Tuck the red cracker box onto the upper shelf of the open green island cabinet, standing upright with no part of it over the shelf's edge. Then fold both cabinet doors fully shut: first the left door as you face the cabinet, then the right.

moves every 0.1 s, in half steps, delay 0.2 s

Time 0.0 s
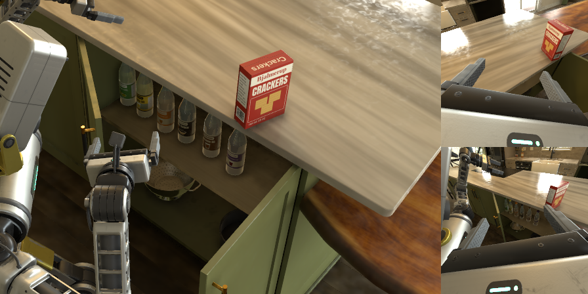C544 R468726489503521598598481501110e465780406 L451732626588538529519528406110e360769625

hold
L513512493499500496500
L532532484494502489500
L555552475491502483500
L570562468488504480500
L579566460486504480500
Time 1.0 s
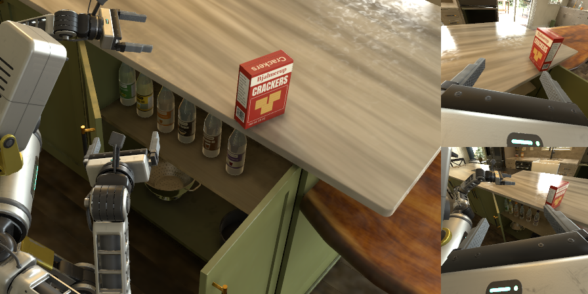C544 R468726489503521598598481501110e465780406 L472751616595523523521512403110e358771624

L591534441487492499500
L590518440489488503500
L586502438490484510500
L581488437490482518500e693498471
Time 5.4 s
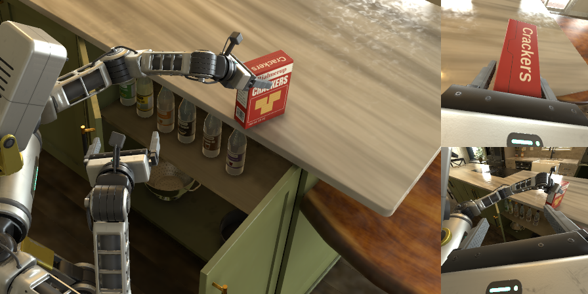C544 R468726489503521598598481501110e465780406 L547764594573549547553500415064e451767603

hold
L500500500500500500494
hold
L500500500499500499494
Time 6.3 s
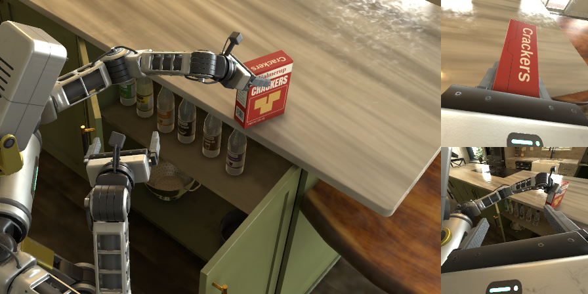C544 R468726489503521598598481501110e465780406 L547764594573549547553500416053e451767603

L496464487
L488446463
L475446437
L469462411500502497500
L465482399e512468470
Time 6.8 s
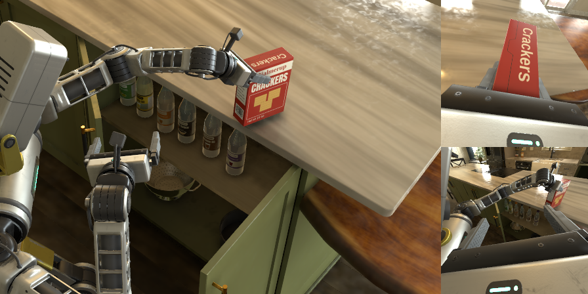C544 R468726489503522598598481501110e465780406 L546758591573550546554500416053e452764601

L463498392e511458466
L465506390501498499500e509452459
L470516390501494499500e514454446
L479526398501490499500e516460435
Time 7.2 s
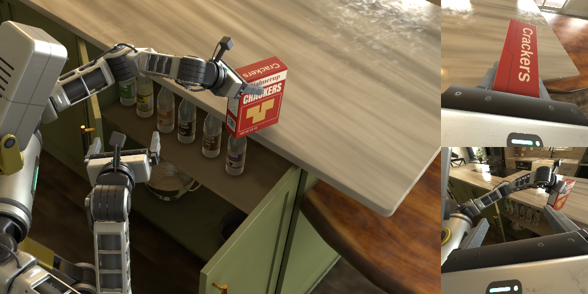C544 R468726489503522598598481501110e465780406 L539754571573550546553500415053e455757594

L489536420501492499500e515472442
L497540446501494499500e509490462
L498524476e505498480
L499508493
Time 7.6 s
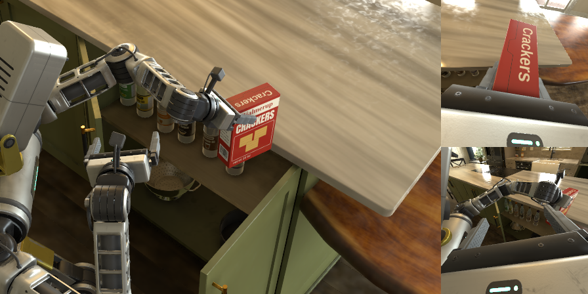C544 R468726489503521598598481501110e465780406 L535759551571550550557500418053e458749582

hold
L500496500
hold
R500506500 L499502499
R500516500e500516500 L499512499e500514500
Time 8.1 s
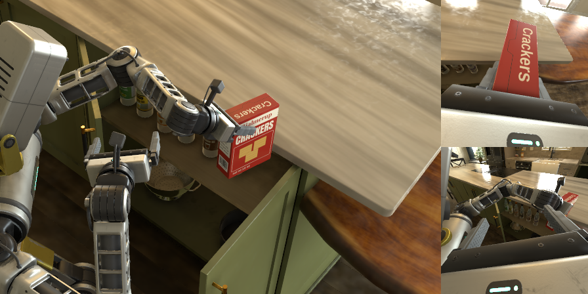C544 R468726489503522598598481501110e465780406 L535764546570550551559500419053e459749579

R499526499e500528500 L500526500e500528500
R499536499e500536500 L500536500e500536500
R499544501e499544499 L497542500e500540500
R500552500e497550497 L497548500e501546501
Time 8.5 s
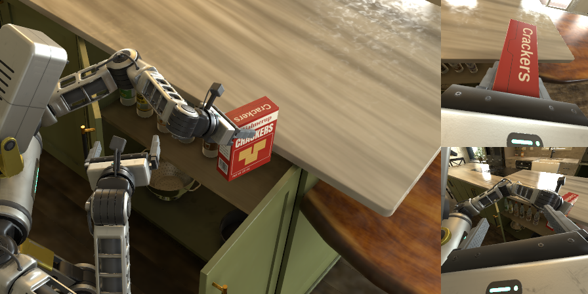C544 R468729489503522598598481501110e465784406 L535767546570550551559500419053e459752579

R500548500e499546499 L500544500e500544500
R499544499e500544500 L500540500e500542500
R497538500e501540501 L499534499e499538499
R500540500e501540501 L499536499e499540499
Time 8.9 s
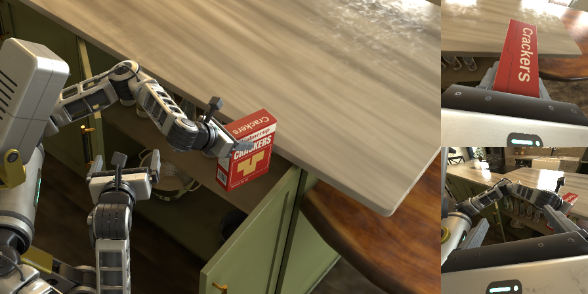C544 R469740489503522598598481501110e464794406 L535777546570550551559500419053e459762580

R500544500e500544500 L499542499e500544500
R500544500e500544500 L499542499e500544500
R499542499e500542500 L500540500e500542500
R499538499e500540500 L499534499e499538499
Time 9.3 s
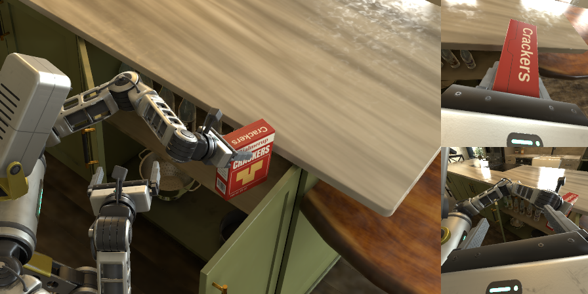C544 R468749489503522598598481501110e464803406 L535786546570550551559500419053e459771579

R499540499e500540500 L499536499e499540499
R500544500e500544500 L499540499e500544500
R500544500e500544500 L499542501e500544500
R499544501e500544500 L499542501e500542500
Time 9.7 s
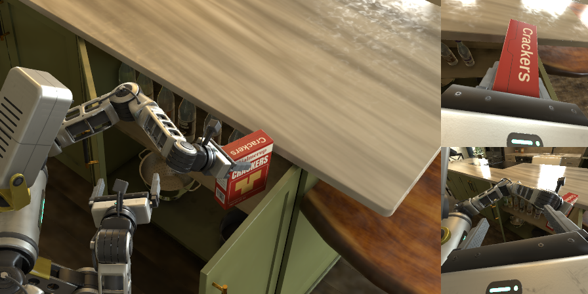C544 R468758489503521598598481501110e464812406 L535795546570550551559500419053e459780579

R499542501e500542500 L500538500e500540500
R500540500e500540500 L499536499e500538500
R499538499e500538500 L499534499e499538499
R499538499e501538501 L499534499e499540499
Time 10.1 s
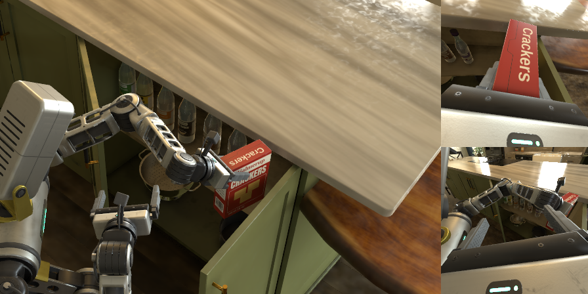C544 R468767489503521598598481501110e464821406 L535805546570550551559500419053e459789580

R500532500e504534504 L500530500e500538497
R500522500e504524504 L500520500e499528499
R497512500 L499508501
L499500499
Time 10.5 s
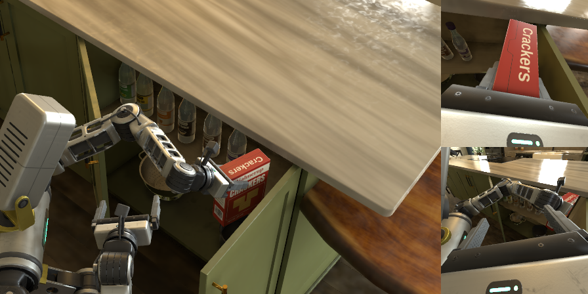C544 R468775489503521598598481501110e465829406 L535813546570550551559500419053e459797579

hold
hold
hold
R500500500 L500502503
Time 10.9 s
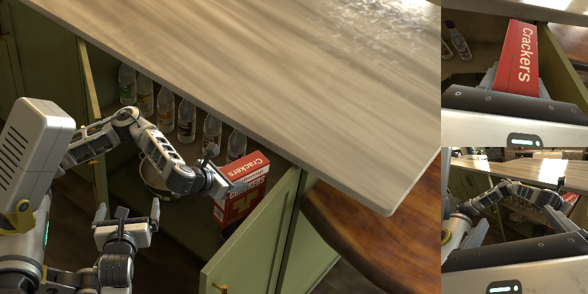C544 R468776489503521598598481501110e465831406 L535814546570550551559500419053e459799579

L507520513501498499500
L517542525501494499500
L527564541500492500500
L536578552499490499500
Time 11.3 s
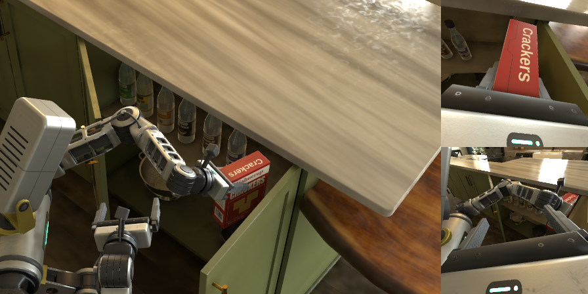C544 R468776489503521598598481501110e465831406 L535816547570549551559500419053e459800580

L539586558500490497500
L537586559501490499500
L537582562501490499500
L539580563500488500500
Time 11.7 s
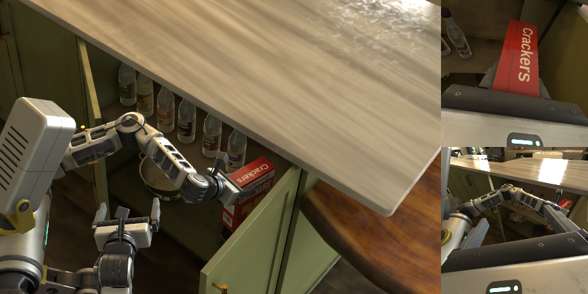C544 R468777489503522598598481501110e465831406 L542832558567549556564499423053e461809583

L539578566500488500500
L540570570501490499500
L542556583501490499500
L541542590501492499500
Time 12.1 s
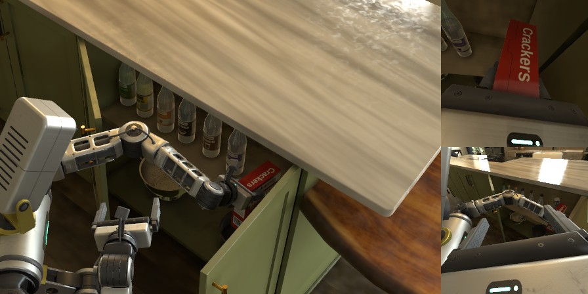C544 R468777489503522598598481501110e465831406 L551850571562550561570499429053e462819584

L536526594501494499500
L532514593501494499500
L526504587
L522500578
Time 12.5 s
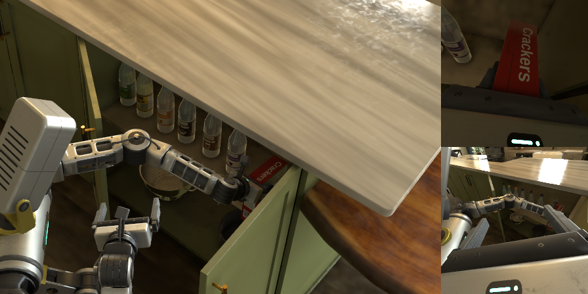C544 R468777489503522598598481501110e465831406 L559861590558549565575499433053e462825584

L518502568
L515508556
L512516539
L507520524
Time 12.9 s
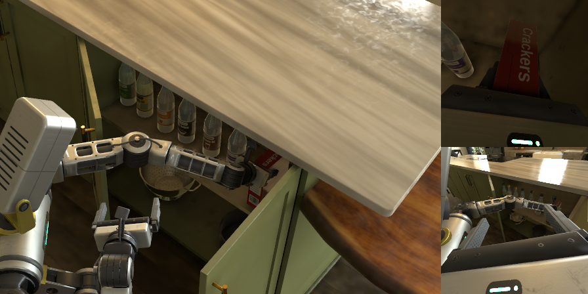C544 R468777489503522598598481501110e465831406 L564863608557549566576499435053e462828584

L504520510
L501514504
hold
hold
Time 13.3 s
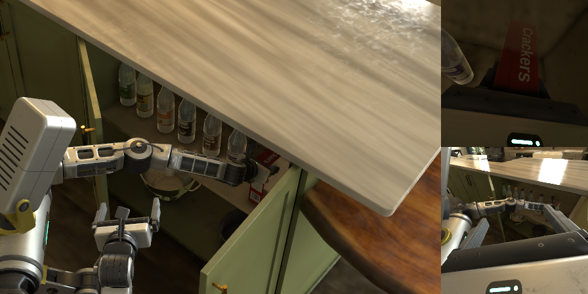C544 R468777489503522598598481501110e465831406 L566868614557549566576499435053e463831581

hold
L500498500
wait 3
L500500500500500500532
hold
hold
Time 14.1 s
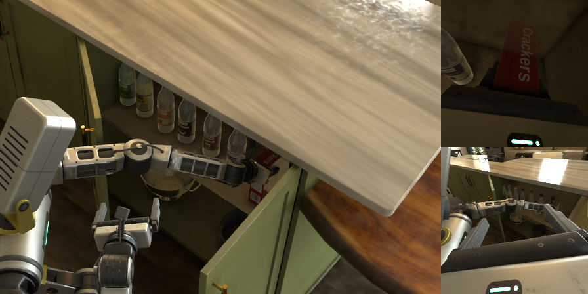C544 R468777489503522598598481501110e465831406 L566868614557549566576499435053e463831581

hold
L496500496500498500500
L486502483500490500500
L473498468500482500500
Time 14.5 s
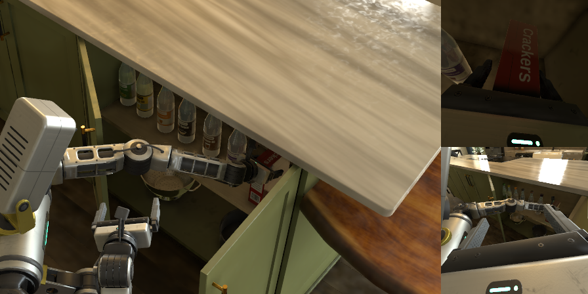C544 R468777489503521598598481501110e465831406 L566868614557549566576499435085e463831580

L460488447503476500500
L451472435504470499500e507472482
L450454426507470496500
L452438423510474496500
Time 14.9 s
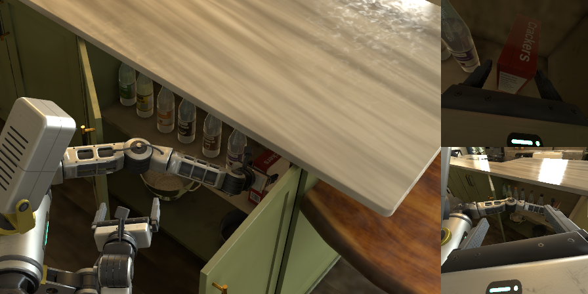C544 R468777489503521598598481501110e465831406 L559867606548548574584500446085e463830581

L461426425511480494500
L470416431513486493500e508458463
L472408439513492496500e501444470
L474404447511500497500e497434483
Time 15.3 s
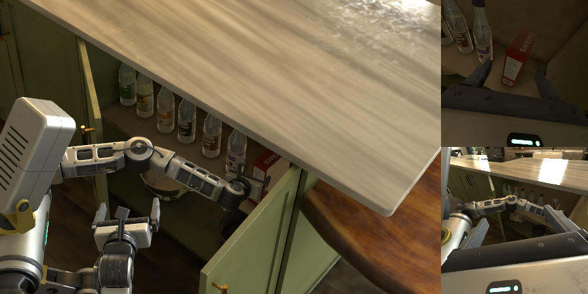C544 R468777489503521598598481501110e465831406 L550853590536541584592499461085e465823575

L471402455510506496500e489430503
L470400462507512496500e483428517
L469400466506516497500e473422522
L469398469504518499500e468422522
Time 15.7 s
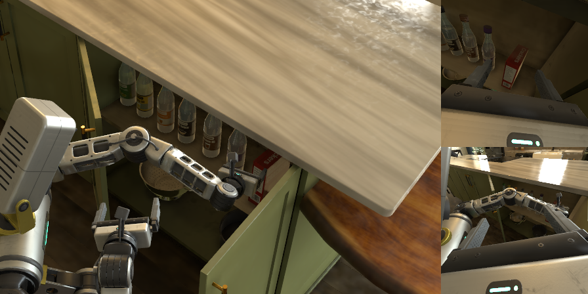C544 R468776489503521598598481501110e465831406 L544833579539532586591499459085e464810571

L467398471503520500500e465430524
L467398474503522500500e462438527
L466398475501522499500
L464398476501524499500
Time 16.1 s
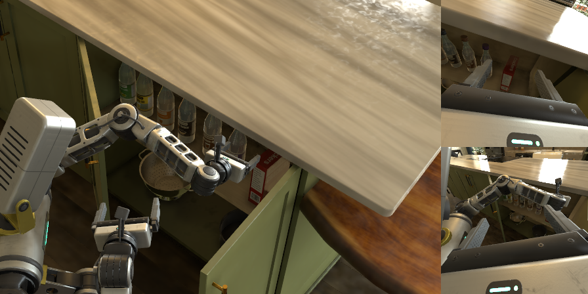C544 R468776489503521598598481501110e465831406 L537811572551530581584500446085e458794577

L464400476501524499500
L466400478501526499500
L466400478500526500500
L462398479500526500500
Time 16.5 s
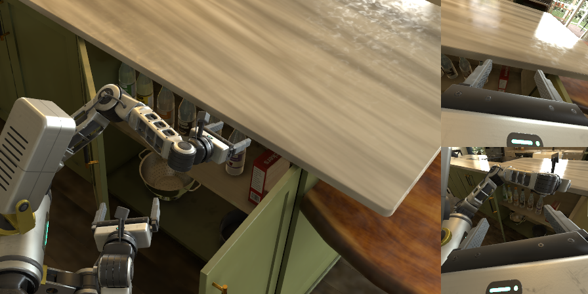C544 R468776489503521598598481501110e465831406 L530789567565528571574500432085e449783582

L463398478500528500500
L464404482500526500500
L470416485500524500500
L477438486501518499500e472478506
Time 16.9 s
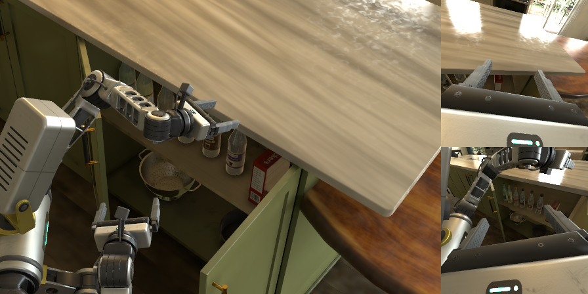C544 R468776489503521598598481501110e465831406 L522768562578528556558500419085e440775587

L489468494
L497492500500502500500
hold
L500502500
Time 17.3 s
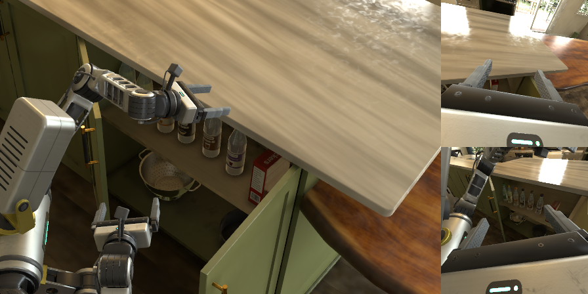C544 R468776489503521598598481501110e465831406 L518757560583527548550500413085e434771588

hold
hold
hold
L501502499
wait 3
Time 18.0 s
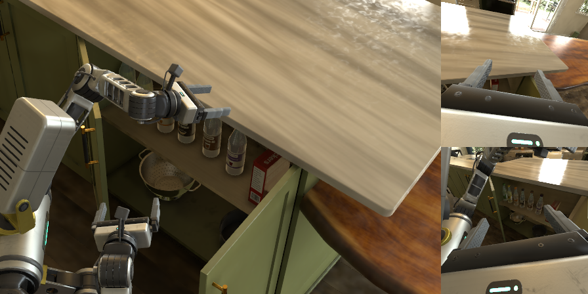C544 R468777489503521598598481501110e465831406 L518757560583528548550500413085e434771588

R525508497494500503492 L476510505494508503497
R554516491487502507477 L453520508490518507491
R578522489482502513500 L434528513486526511500
R593526485478504514483 L421534512486530514494
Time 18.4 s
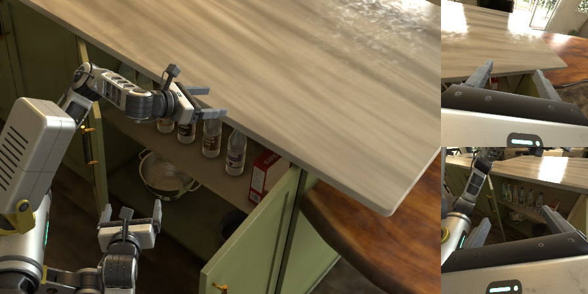C544 R472778489503524597598483501089e465831407 L515759561585530544546498411076e433771590

R602528485476506516500 L412536515486532514500
R602528485476506516479 L410536515487534516493
R602530485476508516500 L407538518489534514500
R602532485478510517473 L405540519489534514492
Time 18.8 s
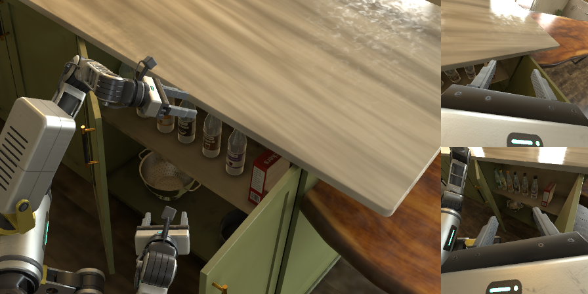C544 R492783485502540592600494500056e467826410 L498766563589541521526493404063e424778607

R602534485479512516500 L403542519489536511500e431566564
R600538486480512517478 L401542521489536509491e426574559
R596544490482512516500 L400542525490536504500e424584552
R593552493483514514500 L404542527490536502490e420594545
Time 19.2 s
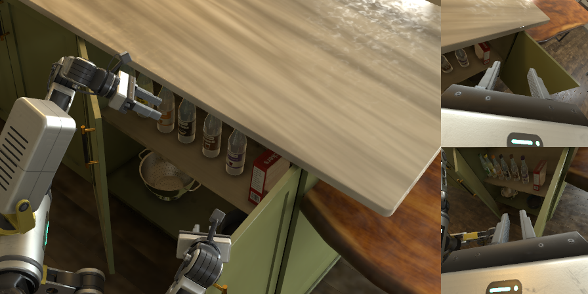C544 R513790482502554584600506494008e470818417 L478774568587549494502486401046e412791621

R589562498487514513500 L407542529489534497500
R582566502489514511500 L410538529486534492489
R562570511490512510500 L417538531481532487500
R538566518493510507500 L418536535480528486485
